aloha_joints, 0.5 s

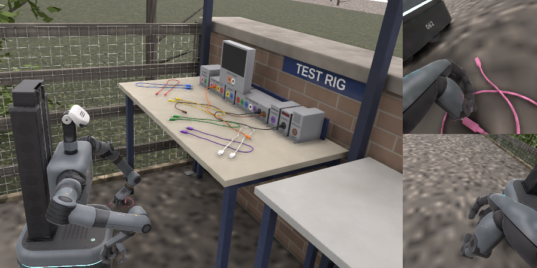R joints 68 110 -88 120 -85 103 44, 280 -439 391, 4 -47 -88, -97 18 -14, 18, tips 17 22 108, 26 70 109, 6 44 75, -13 40 67. L joints 20 62 -80 38 -62 72 16, 224 540 14, -16 20 -97, 68 73 4, 0, tips 18 -37 109, 24 -50 110, 6 -44 75, -13 -40 67. Torso joints 77. Base. Camera 410 -1685 1568, 15 90 -41, 99 -13 7
[0.350, 1.084, -1.403, 0.665, -1.077, 1.257, 0.279, 0.00, 0.018, -0.037, 0.109, 0.024, -0.050, 0.110, 0.006, -0.044, 0.075, -0.013, -0.040, 0.067, 1.185, 1.921, -1.536, 2.086, -1.478, 1.792, 0.764, 0.19, 0.017, 0.022, 0.108, 0.026, 0.070, 0.109, 0.006, 0.044, 0.075, -0.013, 0.040, 0.067, 0.077, 0.000, 0.000, 0.000]

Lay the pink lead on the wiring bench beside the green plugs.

[0.350, 1.167, -1.395, 0.783, -1.086, 1.257, 0.320, 0.00, 0.019, -0.049, 0.101, 0.023, -0.038, 0.101, 0.006, -0.044, 0.071, -0.013, -0.040, 0.062, 1.185, 1.921, -1.536, 2.086, -1.478, 1.791, 0.764, 0.19, 0.017, 0.022, 0.108, 0.026, 0.070, 0.109, 0.006, 0.044, 0.075, -0.013, 0.040, 0.067, 0.077, 0.000, 0.000, 0.000]
